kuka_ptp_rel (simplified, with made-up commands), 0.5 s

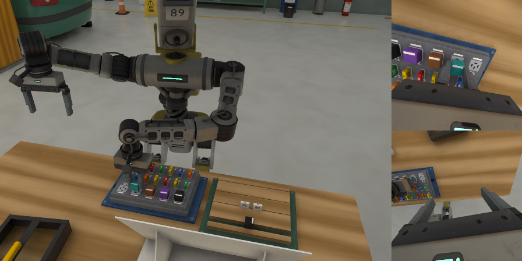R joints 128 62 -99 96 -69 111 -143, 400 -330 314, 0 0 -100, 0 -100 0, 110. L joints 81 0 -85 76 80 -92 69, 438 -72 73, 1 0 -100, -11 -99 0, 27. Torso joints 425. Base. Camera 1177 208 790, -83 -9 -55, -12 99 1

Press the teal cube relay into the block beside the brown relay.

R: PTP_REL {A1 -0.04, A2 -0.04, A3 -0.02, A4 -0.10, A5 -0.02, A6 -0.02, A7 -0.07}
L: PTP_REL {A1 -1.17, A2 0.01, A3 -0.74, A4 -0.37, A5 -0.93, A6 1.06, A7 -0.29}
L: GRIP(16.7)
